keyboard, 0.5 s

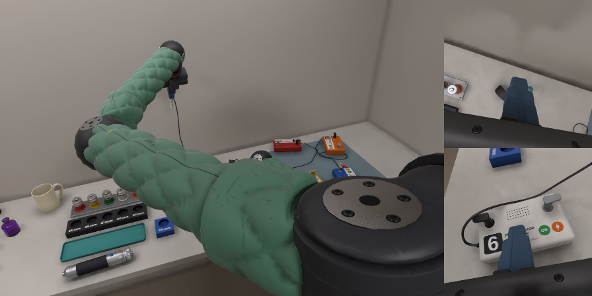R -63 802 878, -74 62 -27, -35 -1 94, 0. L -239 466 1136, -22 88 43, 93 5 38, 0. Camera 845, -4 54 84, 100 8 0

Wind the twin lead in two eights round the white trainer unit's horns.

L> d55 r90 w35
